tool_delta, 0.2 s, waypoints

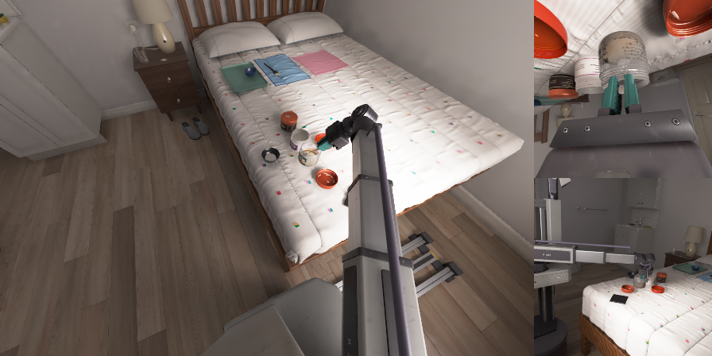R 231 550 521, -55 83 6, -11 0 -99, 9. Base. Camera 648, 0 84 55, 100 0 0

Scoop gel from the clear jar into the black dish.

R500500500500500500499 B500500500
